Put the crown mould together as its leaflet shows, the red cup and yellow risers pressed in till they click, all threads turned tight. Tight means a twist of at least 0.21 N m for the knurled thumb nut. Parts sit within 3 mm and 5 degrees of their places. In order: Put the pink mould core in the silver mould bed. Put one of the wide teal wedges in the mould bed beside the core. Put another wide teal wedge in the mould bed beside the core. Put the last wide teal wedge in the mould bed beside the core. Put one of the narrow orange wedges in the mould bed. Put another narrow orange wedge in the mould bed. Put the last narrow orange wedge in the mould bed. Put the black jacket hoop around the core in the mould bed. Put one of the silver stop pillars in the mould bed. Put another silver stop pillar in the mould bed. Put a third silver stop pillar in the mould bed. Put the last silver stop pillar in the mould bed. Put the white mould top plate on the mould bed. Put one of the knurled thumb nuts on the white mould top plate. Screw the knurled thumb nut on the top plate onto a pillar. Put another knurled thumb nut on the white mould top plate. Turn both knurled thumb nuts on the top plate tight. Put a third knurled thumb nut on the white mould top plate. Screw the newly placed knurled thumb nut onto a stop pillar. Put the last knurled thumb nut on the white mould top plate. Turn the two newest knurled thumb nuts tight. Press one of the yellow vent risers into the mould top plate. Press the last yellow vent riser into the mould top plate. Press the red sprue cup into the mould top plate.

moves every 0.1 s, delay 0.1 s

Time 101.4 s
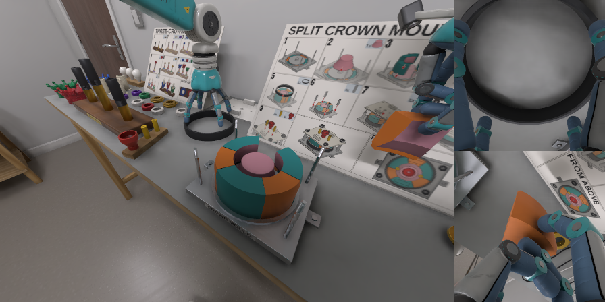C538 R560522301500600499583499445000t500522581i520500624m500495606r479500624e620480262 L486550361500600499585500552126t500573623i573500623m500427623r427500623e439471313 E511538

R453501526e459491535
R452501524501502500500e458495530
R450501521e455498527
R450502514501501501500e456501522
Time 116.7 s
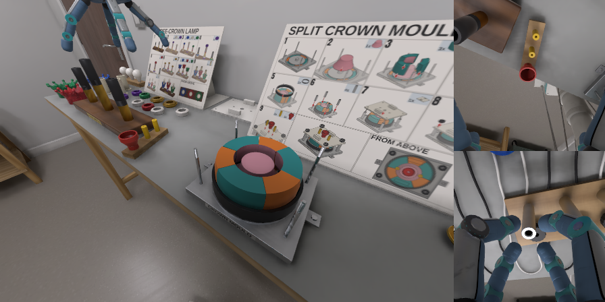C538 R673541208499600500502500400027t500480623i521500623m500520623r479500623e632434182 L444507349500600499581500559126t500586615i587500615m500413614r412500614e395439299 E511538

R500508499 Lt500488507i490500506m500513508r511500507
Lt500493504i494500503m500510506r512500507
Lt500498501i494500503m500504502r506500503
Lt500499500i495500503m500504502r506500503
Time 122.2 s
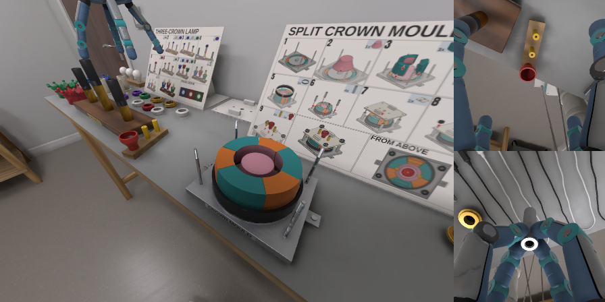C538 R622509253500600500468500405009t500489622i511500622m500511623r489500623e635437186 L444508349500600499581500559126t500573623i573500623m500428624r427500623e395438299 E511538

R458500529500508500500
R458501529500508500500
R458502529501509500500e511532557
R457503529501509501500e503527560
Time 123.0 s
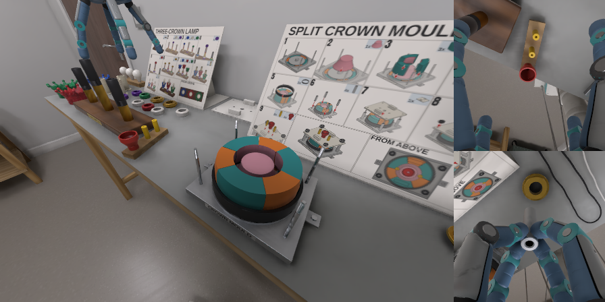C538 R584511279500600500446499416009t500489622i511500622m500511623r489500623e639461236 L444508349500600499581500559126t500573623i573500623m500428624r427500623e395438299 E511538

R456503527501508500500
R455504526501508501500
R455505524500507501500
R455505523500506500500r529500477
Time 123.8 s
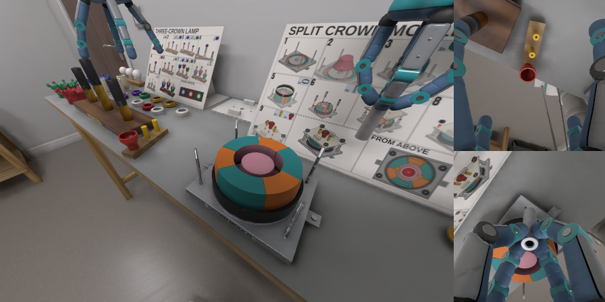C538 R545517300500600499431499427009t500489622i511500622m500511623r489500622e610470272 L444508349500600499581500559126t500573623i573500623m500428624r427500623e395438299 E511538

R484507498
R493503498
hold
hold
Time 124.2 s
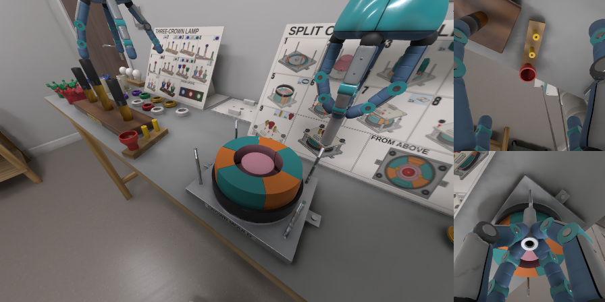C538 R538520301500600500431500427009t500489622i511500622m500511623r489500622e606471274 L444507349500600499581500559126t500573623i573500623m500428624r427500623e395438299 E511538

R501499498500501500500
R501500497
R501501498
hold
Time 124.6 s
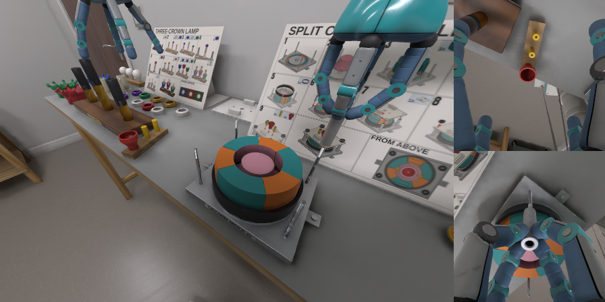C538 R539520300500600499431500428009t500489622i511500622m500511623r489500622e607471274 L444507349500600499581500559126t500573623i573500623m500428624r427500623e395438299 E511538

R500501499
R500503499
R500504498
R500503499
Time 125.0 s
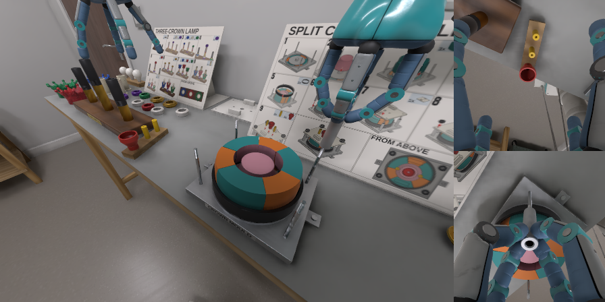C538 R539522300500600499431499428009t500489622i511500622m500511623r489500622e607472274 L444507349500600499581500559126t500573623i573500623m500428624r427500623e395438299 E511538

hold
hold
R499499499
hold
hold
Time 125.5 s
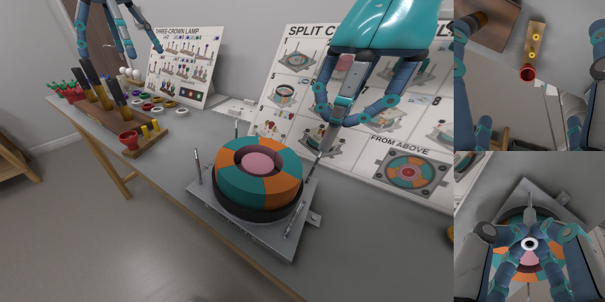C538 R539523300500600499431500428009t500489622i511500622m500511623r489500622e607473274 L444507349500600499581500559126t500573623i573500623m500428624r427500623e395438299 E511538

hold
R500504499
R500511499
R500519499
R500524499
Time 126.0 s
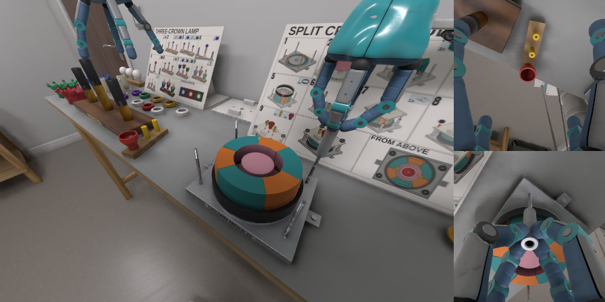C538 R539526300500600499431500428009t500489622i511500622m500511623r489500622e607476274 L444507349500600499581500559126t500573623i573500623m500428624r427500623e395438299 E511538

R500526499
R500526499
R500522499
R500516499
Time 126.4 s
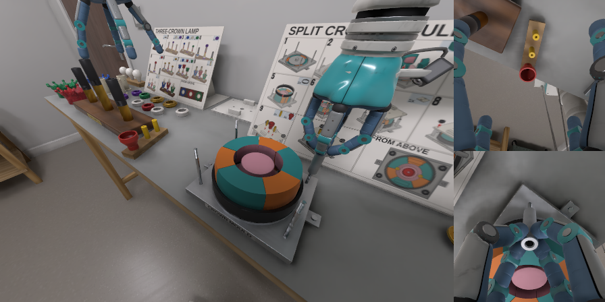C538 R539538300500600499430500428009t500489622i511500622m500511623r489500622e606482273 L444507349500600499581500559126t500573623i573500623m500428624r427500623e395438299 E511538

R500510499
R500506499
R500503499
R500501499
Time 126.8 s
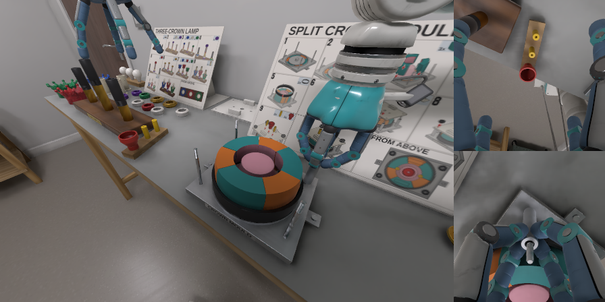C538 R539543300500600499431500428009t500490622i511500622m500511623r489500622e606484273 L444507349500600499581500559126t500573623i573500623m500428624r427500623e395438299 E511538

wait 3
Rt500510495i484500491m500484491r516500490
Rt500501500i499500500m500499500r501500500
Rt500498500i501500500m500501500r499500500
Rt500497500i502500500m500502500r498500500
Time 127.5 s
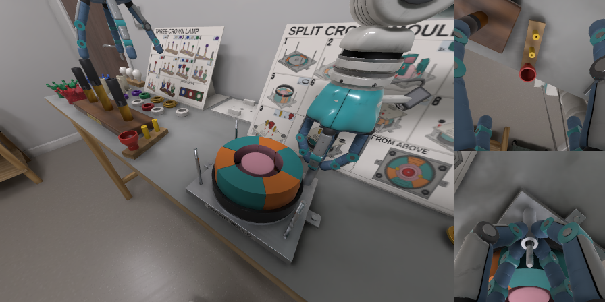C538 R539543300500600500431500428012t500488623i513500623m500513624r487500623e606484273 L444507349500600499581500559126t500573623i573500623m500428624r427500623e395438299 E511538

Rt500497499i503500499m500503499r497500499
Rt500493499i507500499m500507499r493500499
Rt500494501i507500500m500507500r493500500
Rt500495501
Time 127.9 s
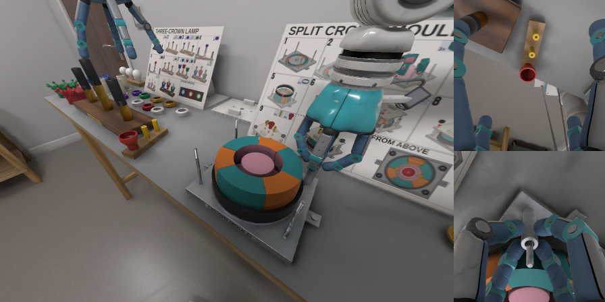C538 R539544300500600500431500428023t500482622i518500622m500518623r482500622e606484272 L444507349500600499581500559126t500573623i573500623m500428624r427500623e395438299 E511538

Rm500502501
Rm500501500
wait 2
R499493500
R500484500
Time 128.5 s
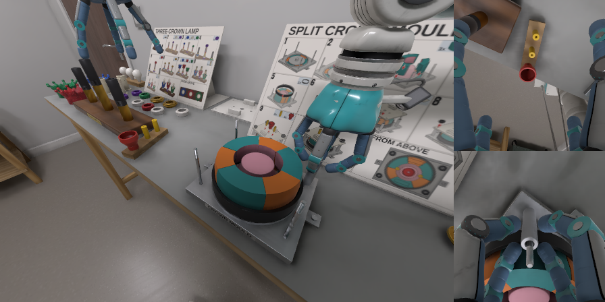C538 R539543300500600499431500428028t500480623i520500623m500521623r479500623e606484273 L444507349500600499581500559126t500573623i573500623m500428624r427500623e395438299 E511538

R502472500
R506461501e505476501
R512454499500501500500e511472497
R518451496500502500500e517470492
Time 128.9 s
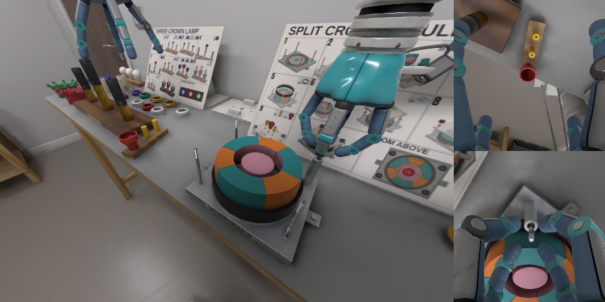C538 R541530301500600500430500428028t500480623i520500623m500521623r479500623e609475272 L444508349501600499581500559126t500573623i573500623m500428624r427500623e395438299 E511538

R526455491500502500500e522474486 L500499499
R533461486500503500500
R538469481500503500500
R542477477500503500500
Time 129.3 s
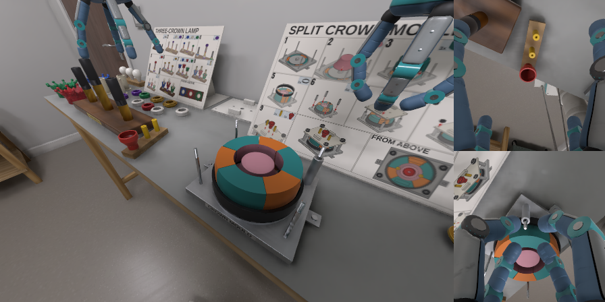C538 R553511297500600500428500431028t500480623i520500623m500521623r479500623e621464263 L444507349500600499581500559126t500573623i573500623m500428624r427500623e395438299 E511538

R544484474499504500500
R545489473499504499500
R545493473500503499500
R545496472500503500500
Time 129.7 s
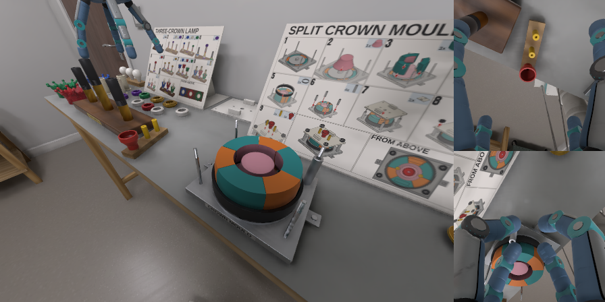C538 R573505286500600500424500435028t500480623i520500623m500521623r479500623e635459243 L444507349501600499581500559126t500573623i573500623m500428624r427500623e395438299 E511538

R545499471499503500500
R545501470499503500500
R544502470500504500500
R544504470500504500500
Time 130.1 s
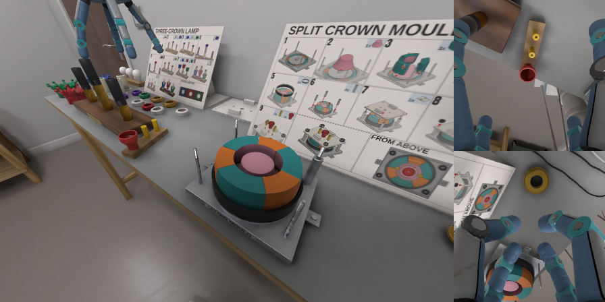C538 R593506273499600500421499439028t500480623i520500623m500521623r479500623e643453216 L444507349500600499581500559126t500573623i573500623m500428624r427500623e395438299 E511538

R544505469500503500500
R544505469500503500500
R543506470500504499500
R543507470500504499500
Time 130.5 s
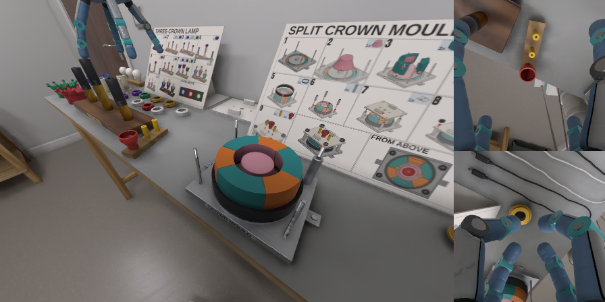C538 R613509260499600500418499443028t500480623i520500623m500521623r479500623e638440191 L444507349500600499581500559126t500573623i573500623m500428624r427500623e395438299 E511538

R543508470500503500500
R542509469500503500500e482483472
R542509469500504500500
R542509469500503500500
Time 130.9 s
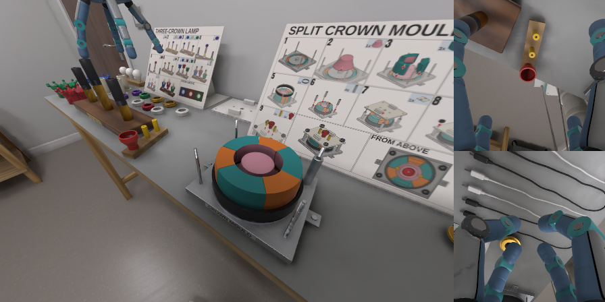C538 R632513247499600501415500448028t500480623i520500623m500521623r479500623e629432178 L444507349501600499581500559126t500573623i573500623m500428624r427500623e395438299 E511538

R542510468499503500500
R541510469500503500500
R541511468500504500500
R541511468500504499500
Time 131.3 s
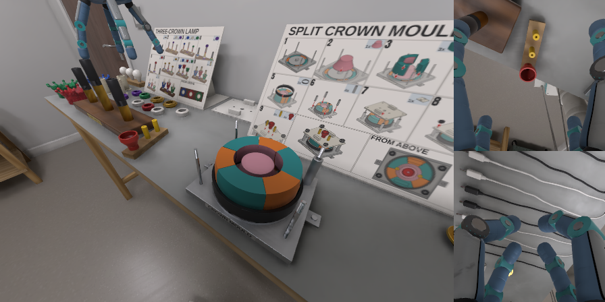C538 R650518233499600501412499452028t500480623i520500623m500521623r479500623e626430174 L444508349500600499581500559126t500573623i573500623m500428624r427500623e395438299 E511538

R540512468500503499500e502505497
R539512467500503500500
R539513467500503500500
R538515466499503500500
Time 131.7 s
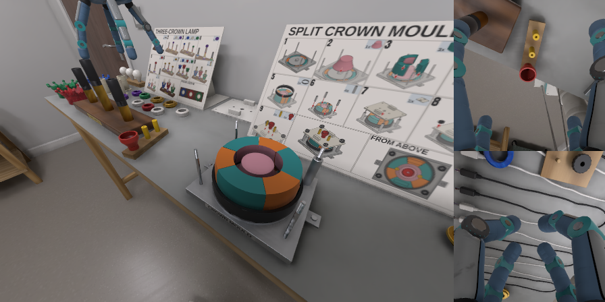C538 R668524219499600501410499457028t500480623i520500623m500521623r479500623e627432174 L444508349501600499581500559126t500573623i573500623m500428624r427500623e395438299 E511538

R535518467
R530521468500501500500
R521522473
R510520482
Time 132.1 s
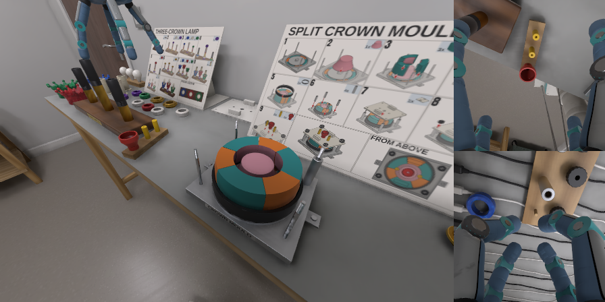C538 R683533205499600500409499460028t500480623i520500623m500521623r479500623e632437177 L444508349500600499581500559126t500573623i573500623m500428624r427500623e395438299 E511538

R503513491500500499500
R500505496
hold
hold
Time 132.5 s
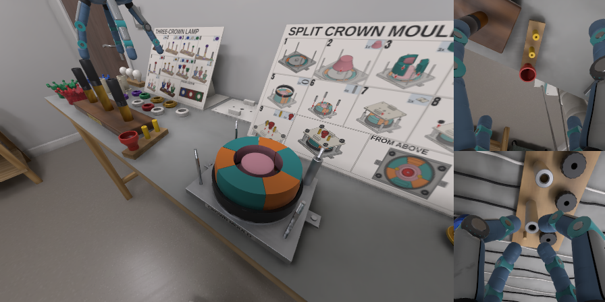C538 R684538201499600500409500460028t500480623i520500623m500521623r479500623e633439178 L444508349500600499581500559126t500573623i573500623m500428624r427500623e395438299 E511538

hold
R500505499
R499512498
R499514499
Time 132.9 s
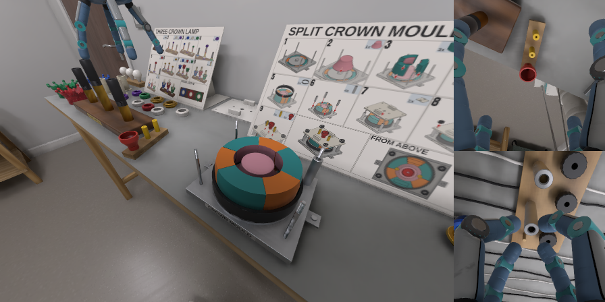C538 R684541201499600500408500460028t500480623i520500623m500521623r479500623e634440179 L444508349500600499581500559126t500573623i573500623m500428624r427500623e395438299 E511538

R500512499
R500507499
hold
hold
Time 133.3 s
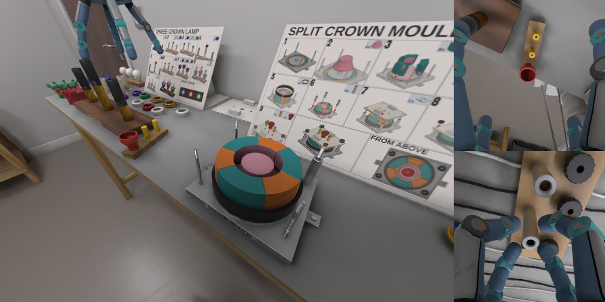C538 R684545201500600500409500460028t500480623i520500623m500521623r479500623e635441181 L444508349500600499581500559126t500573623i573500623m500428624r427500623e395438299 E511538

Rt500504500i496500500m500496500r504500500
Rt500505500
Ri495500500m500496500r505500500
Rt500505500i495500500m500495500r505500500
Rt500505500i495500500m500495500r505500500
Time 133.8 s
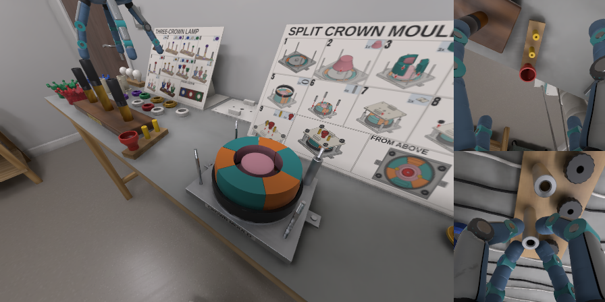C538 R684545201500600500409500460018t500485623i516500623m500517623r484500623e635441181 L444508349500600499581500559126t500573623i573500623m500428624r427500623e395438299 E511538

Rt500505500i495500500m500495500r505500500
Rt500505500i495500500m500495500r505500500
Rt500499500i499500500m500500499r503500500
Rt500508495i488500493m500488493r512500493
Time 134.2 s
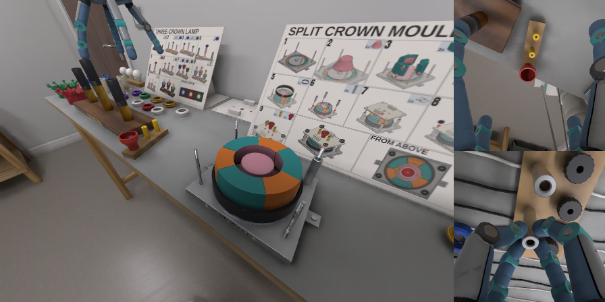C538 R684545201500600500409500460013t500488624i513500624m500514624r487500624e635441181 L444508349500600499581500559126t500573623i573500623m500428624r427500623e395438299 E511538

Rt500516489i477500484m500476484r523500484
Rt500522485i470500477m500470478r530500477
Rm500471479r528500478
Rt500520487m500472480r528500479
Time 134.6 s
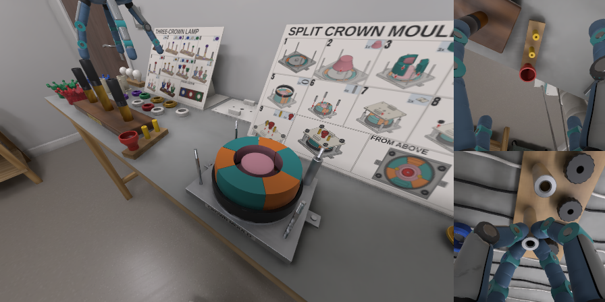C538 R684545201500600500409500460009t500490622i511500622m500512622r489500622e635441181 L444508349500600499581500559126t500573623i573500623m500428624r427500623e395438299 E511538

hold
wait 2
R500497500
R500489500
R500479500
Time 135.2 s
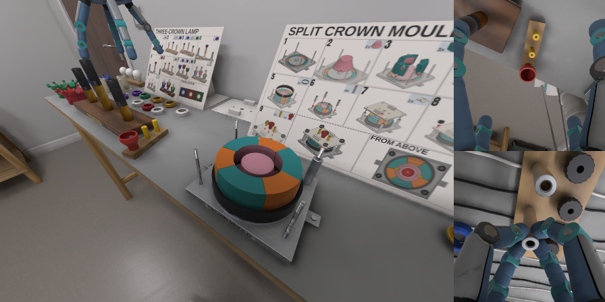C538 R684543201500600500409500460009t500490622i511500622m500512622r489500622e634441180 L444508349500600499581500559126t500573623i573500623m500428624r427500623e395438299 E511538

R499470501e489490485
R499462504
R496455510501499500500
R490452515
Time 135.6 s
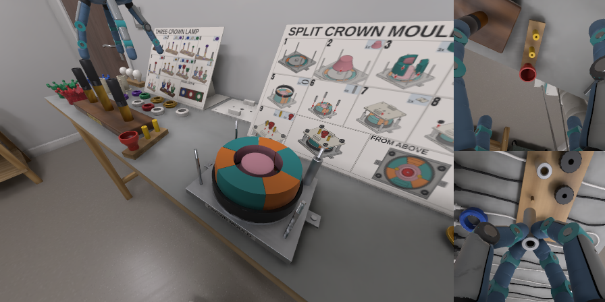C538 R684527204500600501409500459009t500490622i511500622m500512622r489500622e629435174 L444508349500600499581500559126t500573623i573500623m500428624r427500623e395438299 E511538

R481454521500498500500
R474460525500496500500
R469467529500496500500
R465474531500496500500e490492494
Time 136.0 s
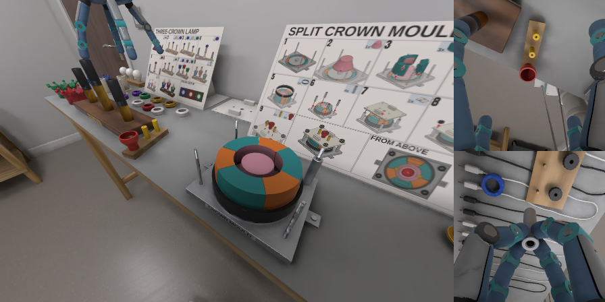C538 R673510214500600501411500455009t500490622i511500622m500512622r489500622e622428170 L444508349500600499581500559126t500573623i573500623m500428624r427500623e395438299 E511538

R461480533500495500500e493495496
R459484533500495501500e496496499
R458488532500495501500
R458491533500495500500
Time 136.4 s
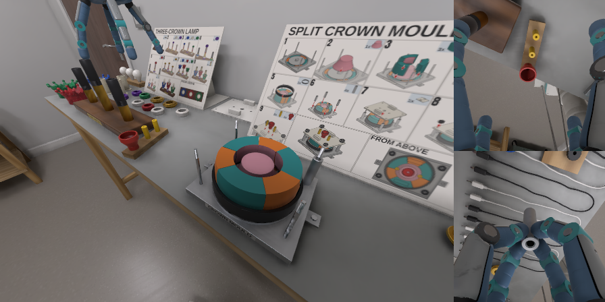C538 R655502229500600500414500448009t500490622i511500622m500512622r489500622e620426169 L444508349500600499581500559126t500573623i573500623m500428624r427500623e395438299 E511538

R457493533500495500500
R456495532501495501500
R456496532501495501500
R456498532500495500500e520513519
